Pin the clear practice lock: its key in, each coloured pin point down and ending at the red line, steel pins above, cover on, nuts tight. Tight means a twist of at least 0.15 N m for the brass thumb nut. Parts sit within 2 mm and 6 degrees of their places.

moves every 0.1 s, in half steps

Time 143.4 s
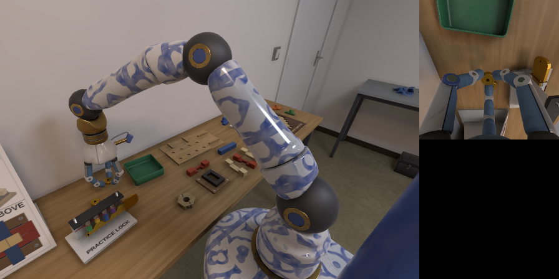C533 R430615365500600500531500405020t500481646i513508646m483509646e504523352

R525420465500468500500
R534422452500456500500
R540428443498450499500
R544442439498444499500e547456465
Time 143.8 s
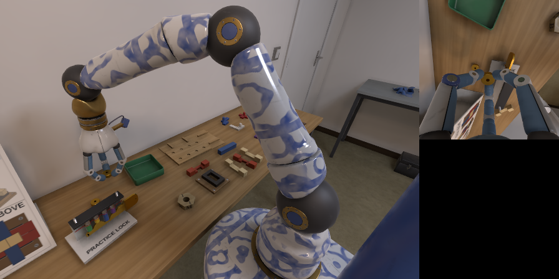C533 R438599354499600500561501421020t500481646i513508646m483509646e514512347

R548458434498440499500
R540478442498448499500
R529502461499464497500
R515512478499480497500
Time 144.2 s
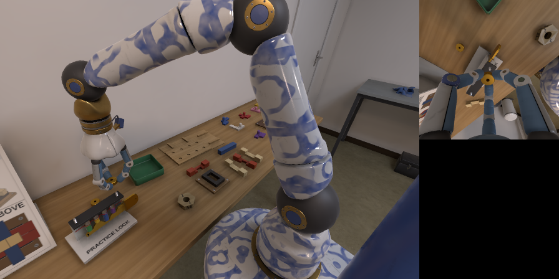C533 R446596343500600500584500446020t500481646i513508646m483509646e522505340

hold
R503502499
hold
hold
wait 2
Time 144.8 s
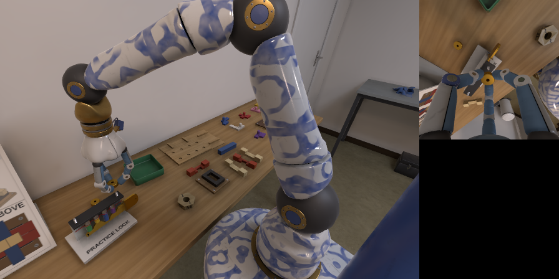C533 R447597343500600500585500447020t500481646i513508646m483509646e522505340

hold
R501516503
R501532503
R501532503
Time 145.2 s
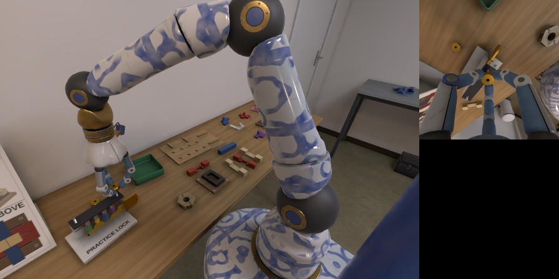C533 R447601343501600500585500447020t500481646i513508646m483509646e521506341

R502524501
R500514500
R500504500t500511495i487491493m515493493
hold
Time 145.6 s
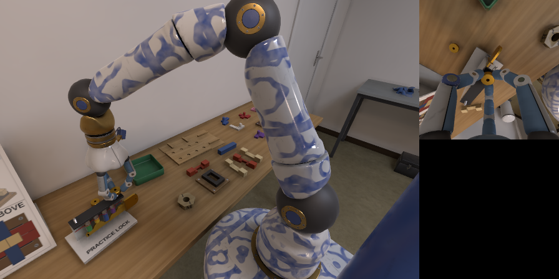C533 R447604343500600500585500447020t500481646i514507646m484510646e520507342

hold
R500502500
R500506500
R500506500
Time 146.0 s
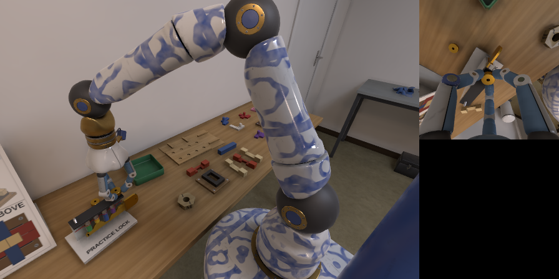C533 R447605343500600500585500447020t500481646i514507647m484510646e520507342

hold
R500502500
Ri485492492m513492493
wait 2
R500502500500536500500
R501502498500576500500
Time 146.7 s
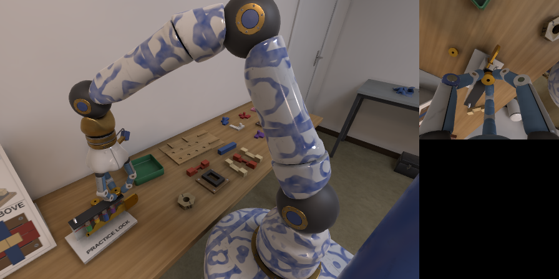C533 R447605343500600500573500432020t500481646i514507647m484510646e520507342

R499502497500600500500
R499502497502612501500
R499502497503618499500
R499502497501618498500i485493492m512491493
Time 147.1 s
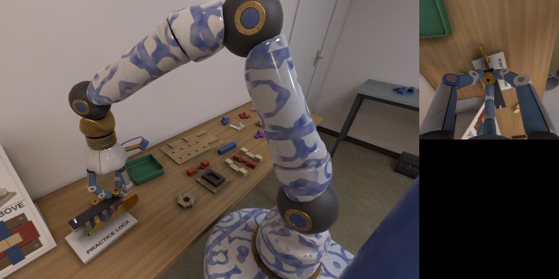C533 R447605343500600500498500400020t500481646i514507647m484510646e519506337

R496502498500618500500
R496502498502620501500
R496502498502620501500
R496502500500618500500
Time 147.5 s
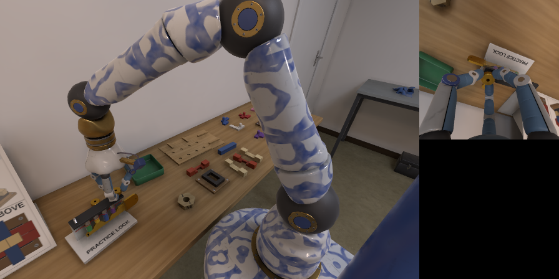C533 R446605342500600500428500431020t500481646i514507646m484509646e518505332

R496502500500618500500
R497502501501620498500
R497502503501620498500
R497502503502620501500
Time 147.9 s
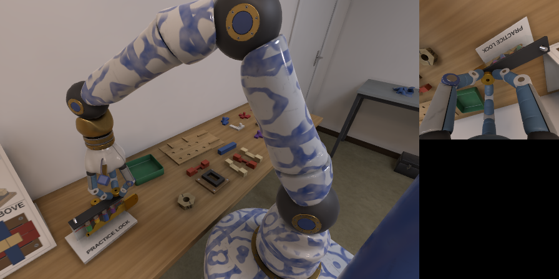C533 R446605342500600500403501525020t500480646i514507646m484509646e516505329

R497502503502618501500
R498502504502618501500
R498502504502620501500
R498502504500620500500
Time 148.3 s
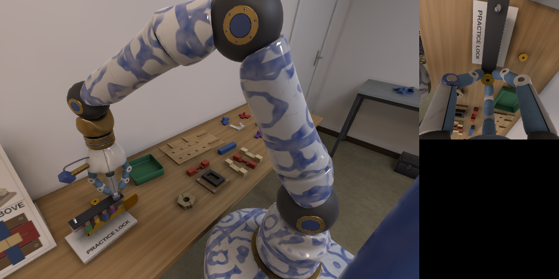C533 R446605343500600500459500591020t500480646i513507646m483509646e515505325

R500502504501618498500
R501502503503618499500
R501502503502618501500
R501502503502620501500
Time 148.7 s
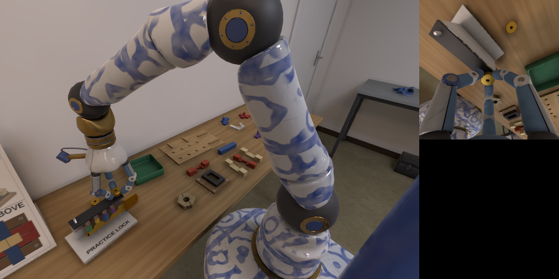C533 R446605343500600500545500589020t500480646i513507646m483509646e514505321

R501502503503620499500
R502502501503618499500
R502502501502616501500
R502502501500604500500
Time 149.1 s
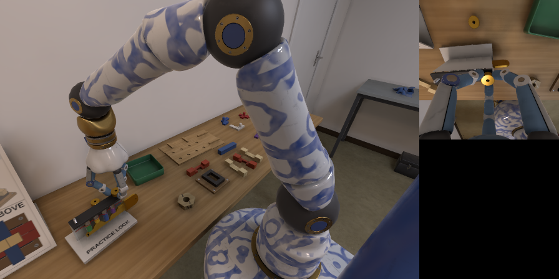C533 R446605343500600500597500522020t500481646i513507646m483509646e513505317

R502502501500564500500
R500502500500524500500
hold
hold
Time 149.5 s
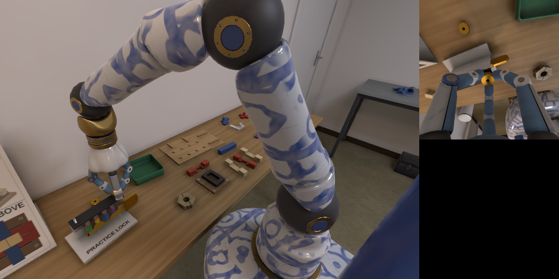C533 R447605343500600500600500503020t500481646i513507646m483509646e513506316

R499502502500496500500t500508496i490495495m510493495
R499502502500492500500t500503499i496498499m504498499
R500500500500482500500t500499500i501500500m500501500
R498498499500466500500t500498500i501500500m499501500
